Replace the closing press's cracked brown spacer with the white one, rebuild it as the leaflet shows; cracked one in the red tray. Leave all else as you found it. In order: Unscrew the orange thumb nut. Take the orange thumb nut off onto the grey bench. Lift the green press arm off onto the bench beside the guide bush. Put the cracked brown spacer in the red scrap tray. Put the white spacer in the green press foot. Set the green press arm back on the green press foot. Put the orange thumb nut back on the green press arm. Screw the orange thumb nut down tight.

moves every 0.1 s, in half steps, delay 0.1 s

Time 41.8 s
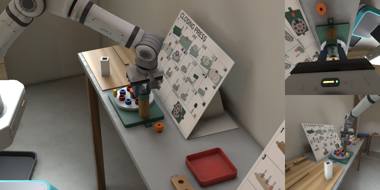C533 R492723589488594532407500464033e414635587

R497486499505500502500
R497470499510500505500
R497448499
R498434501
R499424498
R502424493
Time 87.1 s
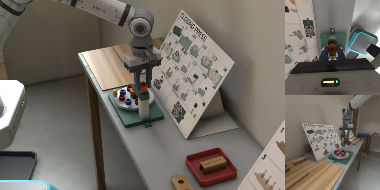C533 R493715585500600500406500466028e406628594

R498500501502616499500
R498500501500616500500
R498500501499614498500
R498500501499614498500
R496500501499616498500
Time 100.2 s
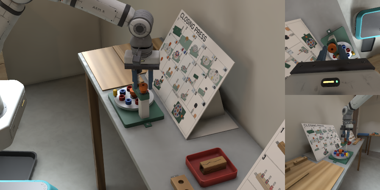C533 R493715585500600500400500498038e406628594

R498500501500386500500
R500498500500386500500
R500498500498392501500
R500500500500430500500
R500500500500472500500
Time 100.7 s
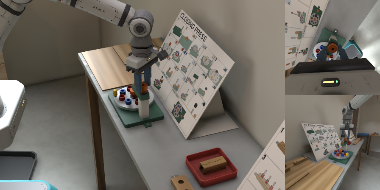C533 R493715585500600500448500415038e406628594

hold
R500500500500500500462
hold
hold
hold
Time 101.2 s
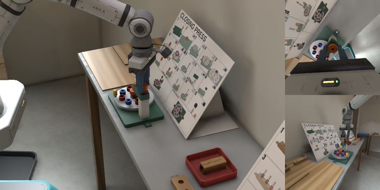C533 R493715585500600500459500409036e406628594

hold
hold
R501500502500508500500
R501500502500544500500
R501500502500586500500
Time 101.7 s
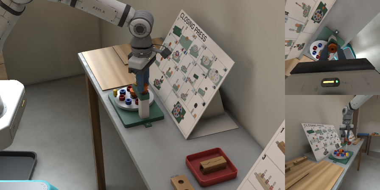C533 R493715585500600500455500411028e406628594

R501500502500610500500
R501500502500616500500
R498500501500616500500
R498500501501616497500
R498500501501614497500
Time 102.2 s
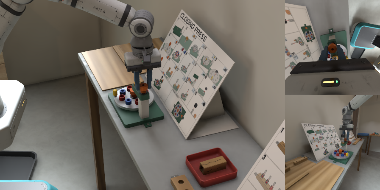C533 R493715585500600500401500485028e406628594

R498500501500614500500
R498500501500616500500
R498500501502616499500
R496500501502616499500
R496500501500614500500
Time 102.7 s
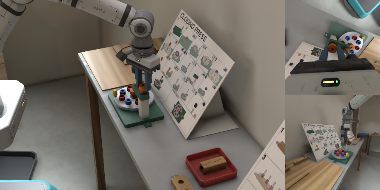C533 R494715585500600500435500576028e406628594

R496500501500616500500
R496500501500616500500
R496500501500616500500
R494500502500614500500
R495500504500614500500
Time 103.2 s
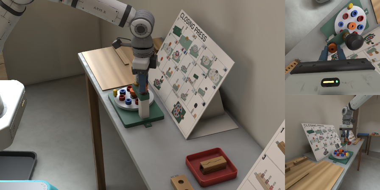C533 R494715585500600500530500595028e406628594

R495500504500616500500
R495500504500616500500
R495500504500616500500
R498500505502614499500
R498500505502614499500
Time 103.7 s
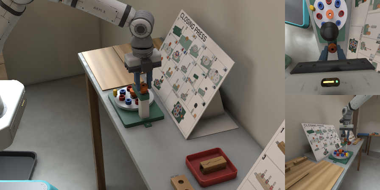C533 R494715585500600499597500526028e406628594

R497500503502614499500
R498500501500616500500
R498500501500616500500
R496500501502616499500
R496500501501616497500
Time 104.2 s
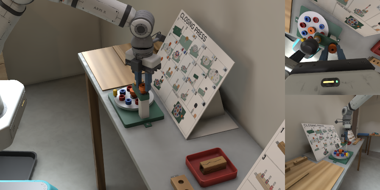C533 R494716585499600500573500432027e406628594

R496500501499608498500
R496500501500570500500
R496500501500528500500
hold
hold
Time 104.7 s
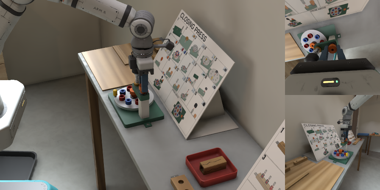C533 R494716585500600500520500402027e406628594

R496500501500500500500
R496500501500500500511
hold
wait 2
R500498500499496498500
R500498500500464500500
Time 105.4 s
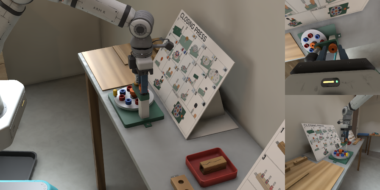C533 R493716585500600500520500402038e406628594

R500498500500422500500
R500500500500394500500
R500500500500386500500
R500500500498386501500
R500500500498386501500
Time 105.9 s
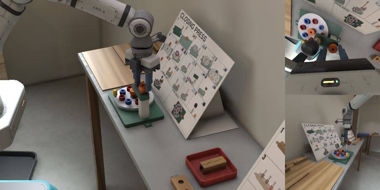C533 R493715585500600500575500434038e406628594

R500500500500386500500
R500498500501386502500
R499500498501386502500
R500500500500386500500
R498500501500386500500
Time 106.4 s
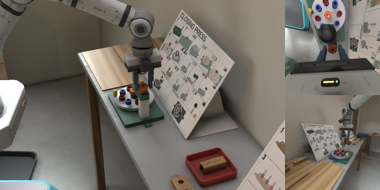C533 R493716585500600500593500538038e406628594

R498498501500386500500
R500500500498386501500
R500500500498386501500
R500500500500386500500
R500500500501386502500
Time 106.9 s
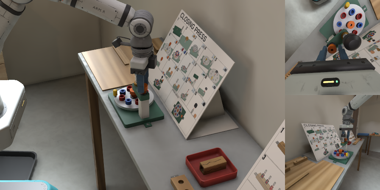C533 R493715585500600500518500598038e406628594

R499500498500386500500
R500500500498386501500
R500498500498386501500
R500500500500386500500
R500500500500386500500
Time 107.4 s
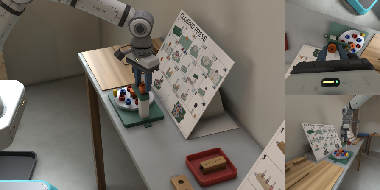C533 R493715585500600500427500568038e406628594

R500500500500390500500
R500498500500422500500
hold
R497498499500492500500
R498500501500500500462
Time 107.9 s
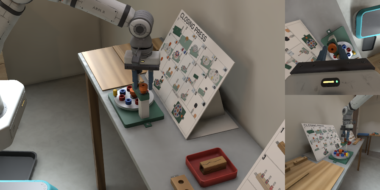C533 R493715585500600500401500511038e406628594

hold
hold
hold
R498500501
hold
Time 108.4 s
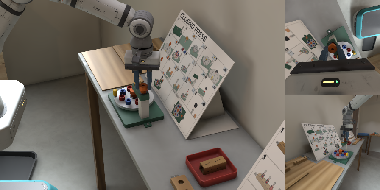C533 R494715585501600500401501511029e406628594

R498500501500504500500
R498500501500536500500
R498500501500578500500
R498500501500606500500
R498500501500614500500
R496500501500616500500
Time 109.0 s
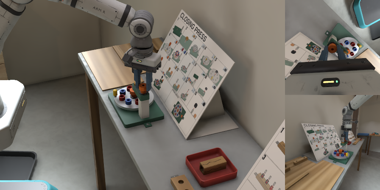C533 R494716585500600500410500544029e406628594

R496500501500616500500
R496500501500616500500
R496500501500616500500
R496500501500616500500
R496500501500616500500
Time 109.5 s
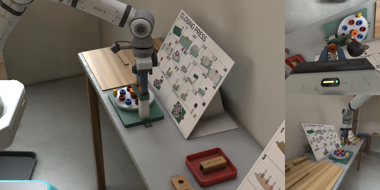C533 R494716585500600500498500600029e406628594

R495500504501614497500
R495500504501614497500
R495500504502616499500
R497500503503616501500
R497500503502616499500
